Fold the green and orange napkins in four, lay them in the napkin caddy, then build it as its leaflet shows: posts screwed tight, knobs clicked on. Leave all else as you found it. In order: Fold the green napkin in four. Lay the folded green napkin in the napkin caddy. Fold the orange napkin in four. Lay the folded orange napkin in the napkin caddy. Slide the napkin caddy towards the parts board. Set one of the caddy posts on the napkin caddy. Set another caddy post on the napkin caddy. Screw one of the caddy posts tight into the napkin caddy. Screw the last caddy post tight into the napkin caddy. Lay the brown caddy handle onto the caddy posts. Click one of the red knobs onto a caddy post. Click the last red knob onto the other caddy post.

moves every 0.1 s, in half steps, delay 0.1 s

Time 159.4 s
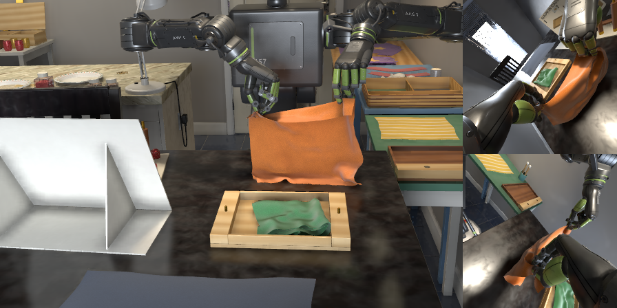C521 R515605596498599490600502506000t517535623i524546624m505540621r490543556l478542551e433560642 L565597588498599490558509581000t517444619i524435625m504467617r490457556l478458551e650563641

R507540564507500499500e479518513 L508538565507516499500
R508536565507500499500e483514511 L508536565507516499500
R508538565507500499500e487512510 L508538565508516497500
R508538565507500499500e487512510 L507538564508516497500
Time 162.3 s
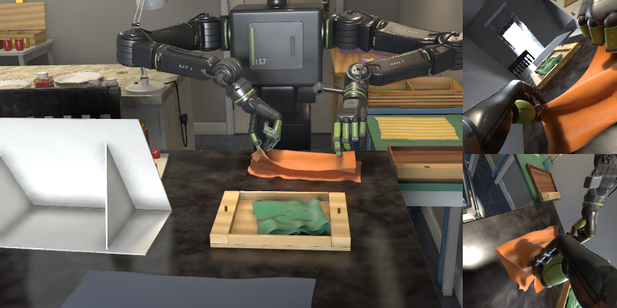C521 R515633599495594465598512518000t517535623i524546624m505540621r490543556l478542551e430570643 L565630584494594466535534587000t517444619i524435625m504467617r490457556l478458551e650581640

R500528508499496501500 L500532508497496503500
R500522508 L500524508
R500512506499498501500 L499514507
R499504504
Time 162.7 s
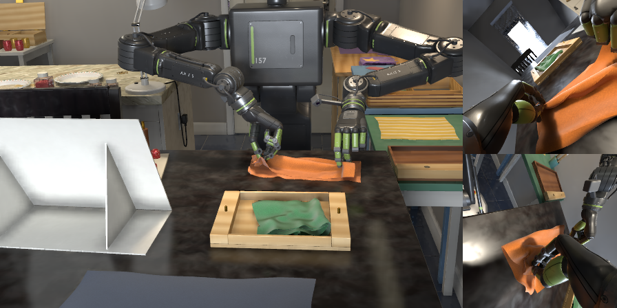C521 R515639599494593463597514521000t517535623i524546624m505540621r490543556l478542551e431572643 L565637585494593463531537588000t517444619i524435625m504467617r490457556l478458551e649585640

hold
hold
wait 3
L501498501
hold
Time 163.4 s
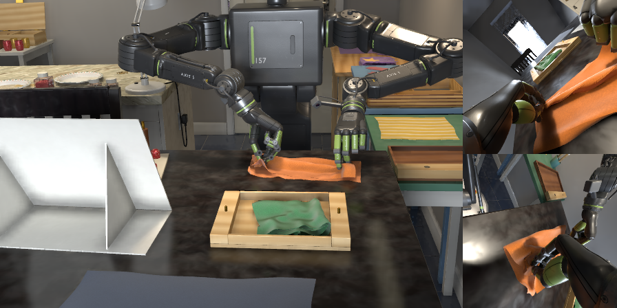C521 R515639600494593463597514521000t517535623i524546624m505540621r490543556l478542551e431573643 L565638585494593463531537588000t517444619i524435625m504467617r490457556l478458551e649585640

L500498500
hold
L499498501
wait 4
R500488506503502497500 L500484506501502499500
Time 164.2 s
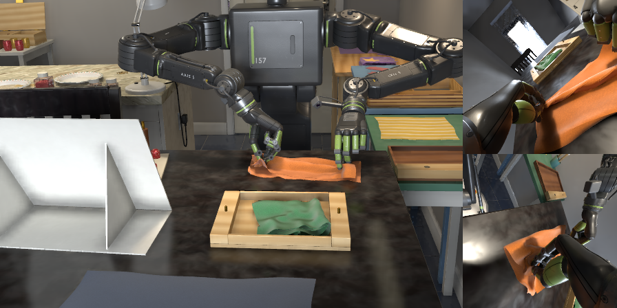C521 R515639600494593463597514521000t517535623i524546624m505540621r490543556l478542551e431572643 L565638584494593463531537588000t517444619i524435625m504467617r490457556l478458551e649585640

R500478511506504497500 L501468510506504497500
R500468514508506497500 L501452513507508496500
R501464518510506496500 L500444517509510494500
R500464520510506496500 L501442518511510494500
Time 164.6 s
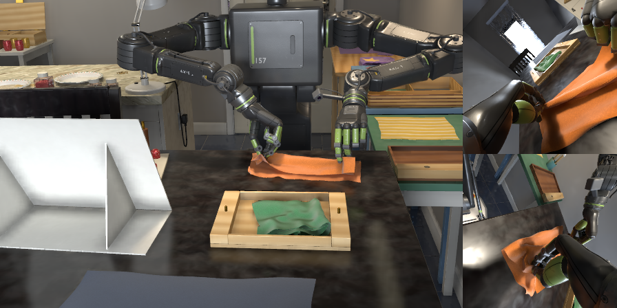C521 R516635602495595468598511518000t517535623i524546624m505540621r490543556l478542551e430570644 L565631586495594467535532588000t517444619i524435625m504467617r490457556l478458551e651580642

R501466521511506497500 L503446523514512494500
R501468524514508497500 L504450530514514494500
R503470525514508497500 L503456537516516493500
R503472528514506497500e494484506 L504460541517518494500
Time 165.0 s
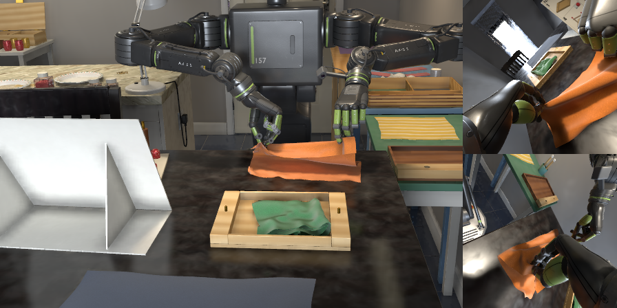C521 R516629606496597475599508514000t517535623i524546624m505540621r490543556l478542551e429568645 L566621591496597476544523587000t517444619i524435625m504467617r490457556l478458551e653575644

R503474531514506497500e494484506 L504462544518518496500
R503480531516506496500e494492506 L506472545520518494500e510478516
R504486533516506496500 L506484548523518494500
R503494534516506496500 L506496551524520496500
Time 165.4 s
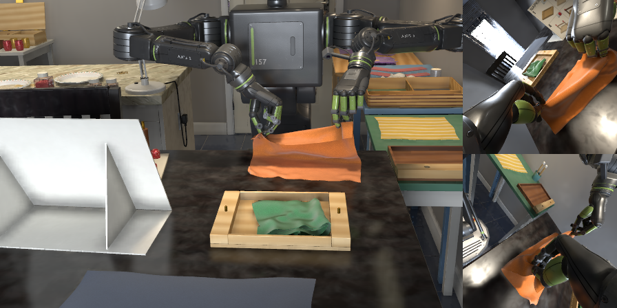C521 R517624612498599486599504510000t517535623i524546624m505540621r490543556l478542551e428566646 L568614601498599489556510582000t517444619i524435625m504467617r490457556l478458551e656570648

R501502535517504497500 L504510552524520496500
R503504534516504499500 L506516551523520497500
R504506535513504499500 L506522548524518499500
R503510531511504497500 L506532542521516499500
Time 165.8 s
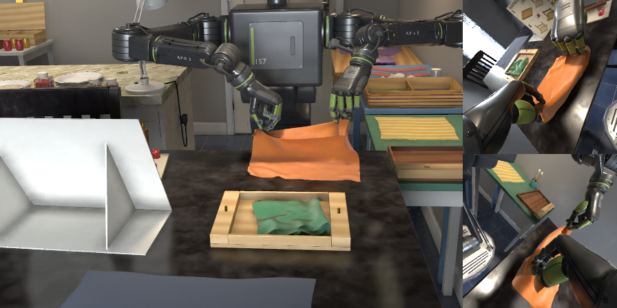C521 R519624621500600499600501506000t517535623i524546624m505540621r490543556l478542551e427567647 L569616614501600509569493572000t517443619i524435625m504467617r490457556l478458551e658569652

R503514528510504499500 L504538538518514499500
R501514524507504499500 L503536531517512500500
R500510517507504499500 L501526524513508499500
R499504510 L500514514507504499500
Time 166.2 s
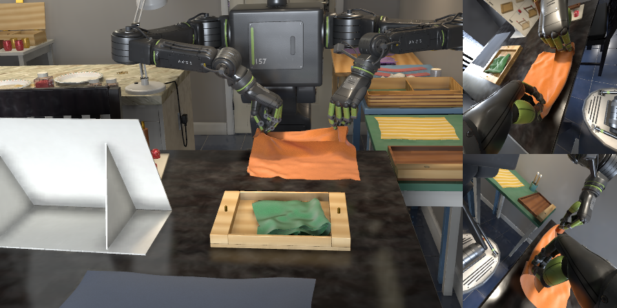C521 R519626626501600505600499504000t517535623i524546624m505540621r490543556l478542551e426569647 L570623621503598521575484564000t517443619i524436625m504467617r490457556l478458551e659571653

hold
hold
R500498503
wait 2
R499496499497498500500 L499492496497498500500
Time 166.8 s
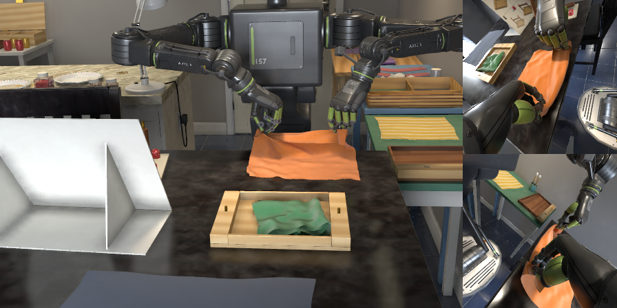C521 R520627627501600507600499503000t517535623i524546624m505540621r490543556l478542551e426569647 L571625622503597524576482562000t517443619i524436625m504467617r490457556l478458551e658571653

R496492493 L497482489493494499500
R496488487497498500500 L496474479489490500500
R496484482494498500500 L493468473484486501500
R496486479490498501500e507486496 L492470466480484500500
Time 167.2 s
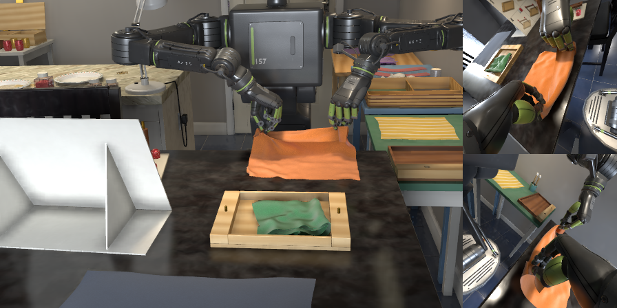C521 R519626624501600505600499504000t517535623i524546624m505540621r490543556l478542551e426569647 L570622618502598518573486567000t517443619i524435625m504467617r490457556l478458551e658571652

R494488475489496503500e503486497 L492478463477484500500
R494490472486494503500e503490497 L493486459476484501500
R494492469484494501500 L493492459475484503500
R494500469483494503500 L493502459476484504500e494498491
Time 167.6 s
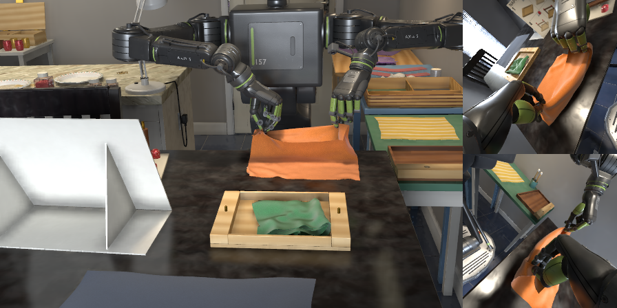C521 R518623617499600495600501508000t517535623i524546624m505540621r490543556l478542551e427566646 L569618607500600499563501578000t517443619i524435625m504467617r490457556l478458551e657571650

R494506469483494503500 L492508460477484506500e493502487
R494508469483494503500 L492514460477484506500
R493512470483494503500 L492518463479484504500
R493514470482494504500 L493520465479482504500
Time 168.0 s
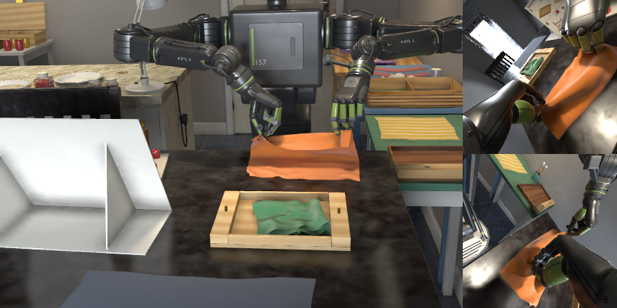C521 R517625609497598482599505512000t517535623i524546624m505540621r490543556l478542551e429567645 L567621598497599483553516584000t517443619i524435625m504467617r490457556l478458551e655573647

R494518472482494504500 L494526466480482506500
R496520473483492503500 L493530467482484507500
R496522476484492504500 L494532469483486506500
R494526477484494504500 L494536475486486506500
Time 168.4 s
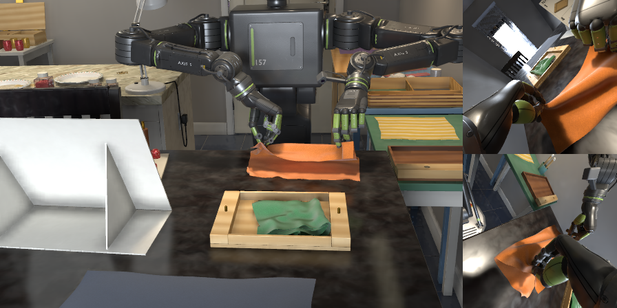C521 R516629603496596471598509516000t517535623i524546624m505540621r490543556l478542551e429569644 L566626590496596471542528586000t517443619i524435625m504467617r490457556l478458551e653577644

R494528480487494504500e506506494 L496538479487488507500
R497530489492494503500 L496534487490490504500
R500528497494496503500 L497530497494492503500
R500524506499496501500 L499526504497494503500
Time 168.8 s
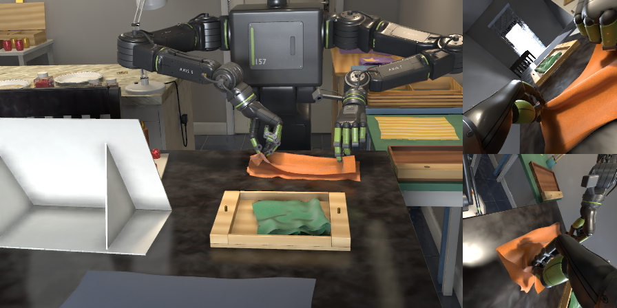C521 R515637599494593463597514520000t517535623i524546624m505540621r490543556l478542551e431571643 L565635585495593463533536587000t517443619i524435625m504467617r490457556l478458551e650584641

R499516507 L501518507499496501500
R499510507 L500510506
hold
hold
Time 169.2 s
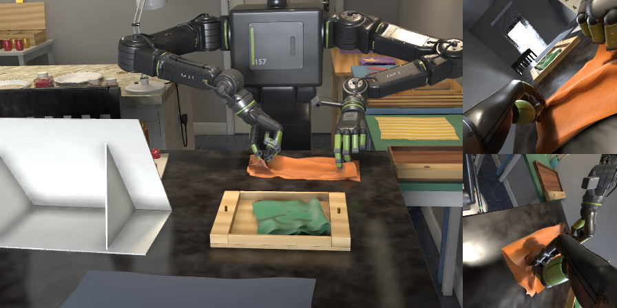C521 R516640599495593463597514521000t517535623i524546624m505540621r490543556l478542551e431573643 L565638586495593463531537588000t517443619i524435625m504467617r490457556l478458551e649586641

R500488508503502500500 L500484508504504499500
R501478516506504497500 L501470518507508496500
R501468521510506496500 L503458525510512496500
R501462524513506496500 L501452530513514493500
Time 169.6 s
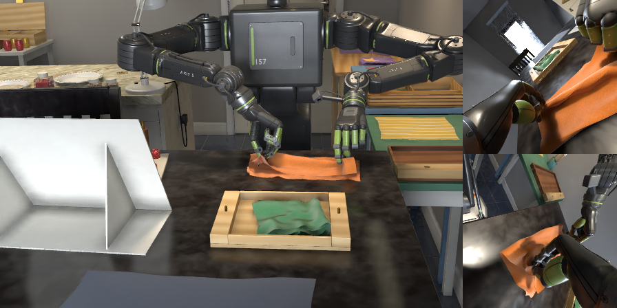C521 R516637601495594466597512519000t517535623i524546624m505540621r490543556l478542551e431572643 L566634589495594466535533588000t517443619i524435625m504467617r490457556l478458551e650584642

R503462528516508496500 L501450533516516493500
R501464530517508494500 L503452534517516492500
R501468530518508496500 L504456538518518493500
R503472531520508497500 L504460541520520494500
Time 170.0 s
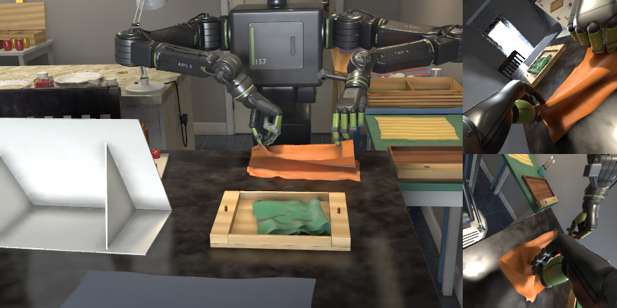C521 R517629608497598480599506514000t517535623i524546624m505540621r490543556l478542551e429569645 L567624597497598480549519585000t517443619i524435625m504467617r490457556l478458551e655575646

R504474533520508497500 L506460542521520496500
R504476535518508496500e494486506 L506464545523520494500
R504484535517508494500 L504482544523520494500
R503494534516506496500 L504500544524518496500
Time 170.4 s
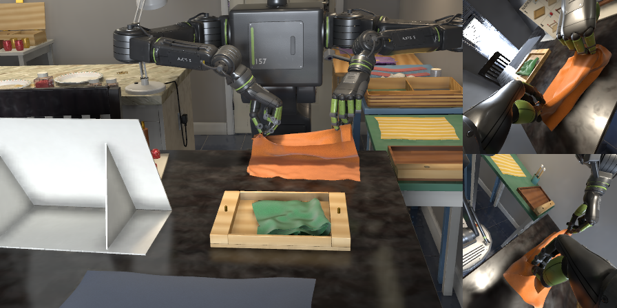C521 R518624616499600493600501508000t517535623i524546624m505540621r490543556l478542551e428567646 L568617607499600496562504578000t517443619i524435625m504467617r490457556l478458551e657570650

R501506535513506499500 L504516544525518497500
R503510534513506499500 L506524542525520497500
R503512531510504499500 L506528540523518497500
R503508523507502499500 L504522530516512499500
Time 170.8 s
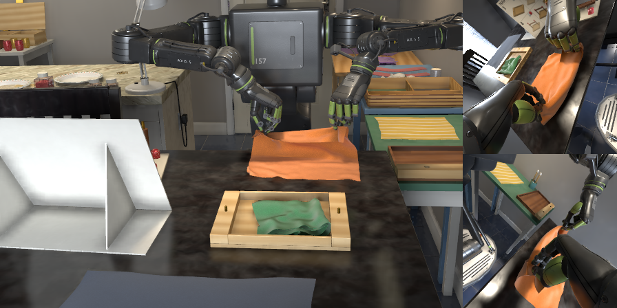C521 R519626622500600502600500504000t517535623i524546624m505540621r490543556l478542551e427568647 L569622615501599512571491570000t517442618i524436625m504467617r490457556l478458551e658570652

R499498501497500500500 L499504501501500501500
R494490477490496501500 L493488473487488501500
R493486462487494501500 L490482459477482500500
R493490459486494503500e510490493 L492484455473478501500e494492486
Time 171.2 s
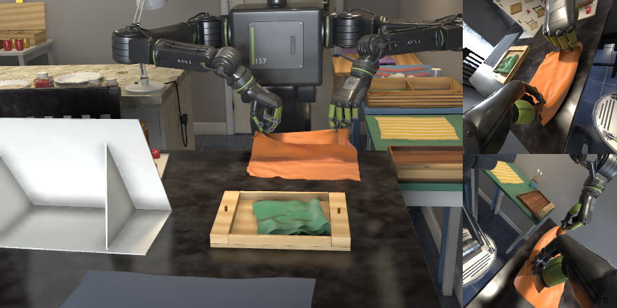C521 R518625619500600498600501506000t517535623i524546624m505540621r490543556l478542551e427568646 L569622612501600507568494573000t517442618i524436625m504467617r490457556l478458551e657571651

R493500462483494503500e510492493 L492500458473478504500e496498487
R493510467480492503500e503496497 L493518462473478504500e493514487
R493516470480492503500e504508496 L493532465475478506500
R496520470482492504500e507510493 L493534465475478506500
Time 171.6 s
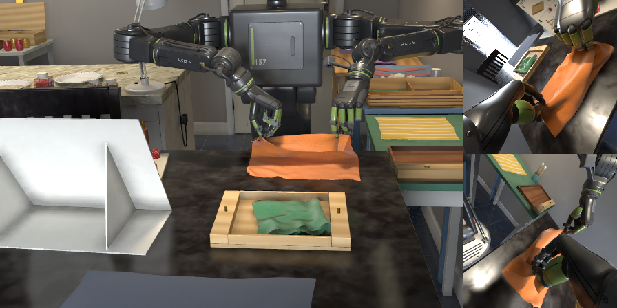C521 R517627611498599486599504511000t517535623i524546624m505540621r490543556l478542551e428567645 L568624603498600490556509582000t517442618i524435625m504467617r490457556l478458551e656572649

R496526470482492504500 L493536465476478507500
R494528472482490504500 L493538465476480507500
R493528473480490506500 L493536465477482508500
R496530476480492506500 L492534466480482508500
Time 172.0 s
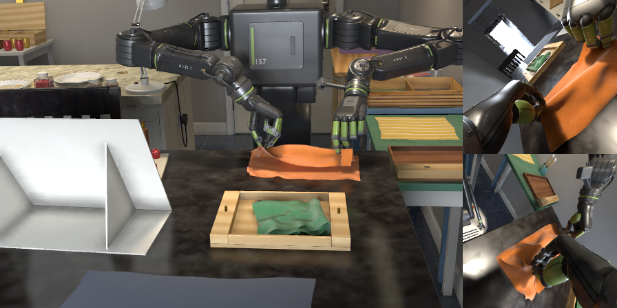C521 R516632604496596473598509517000t517535623i524546624m505540621r490543556l478542551e430569644 L566632594496596473542526587000t517442618i524435625m504467617r490457556l478458551e653578645

R496528482484494504500 L494528472486486506500
R497524489492494503500 L496522482490490504500
R497520494496496501500 L497514489494492503500
R497514497497498500500 L497508494
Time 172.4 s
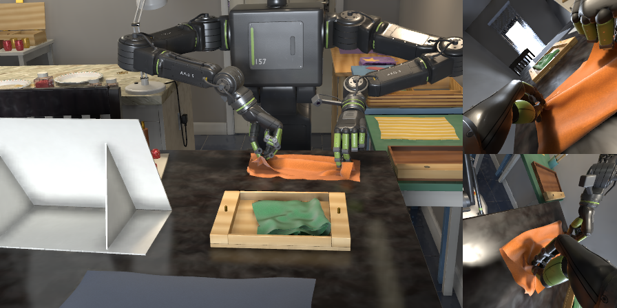C521 R516638599495593464597514521000t517535623i524546624m505540621r490543556l478542551e431572643 L565638588494593464532536588000t517442618i524435625m504467617r490457556l478458551e650585641

R497506500 L497502497497498500500
R499502501
hold
R500498503
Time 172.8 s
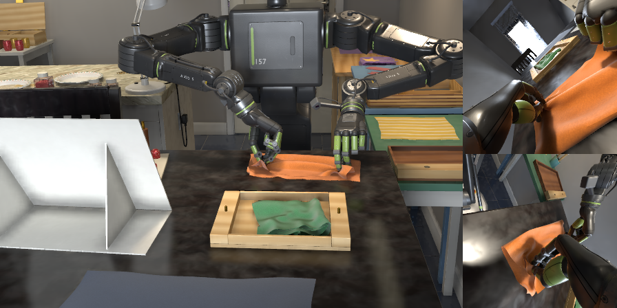C521 R515640599495593463597514521000t517535623i524546624m505540621r490543556l478542551e431574643 L565639587495593463530537588000t517442618i524435625m504467617r490457556l478458551e649586641

Rt501526489i494486493m499492495 Lt502485491
Rt500518494i497494497m500501499r500499502l500499501 Lt501497497i498509497m501491504r500500502l500501501
Rt498499500i501511501m501519503r500499504l501498505 Lt499520504i499499499m503473508r500501504l501502503
Rt498486502i500523501m501530504r500499506 Lt499531506i500492500m502463509r500501506l501502504
Rt497482502i501522501r500499504l501499506 Lt499532507i500491501m501468508r500501504l500501506
Rt499486501i499516500m500517501l500499504 Lt497526503m500481502l500501505
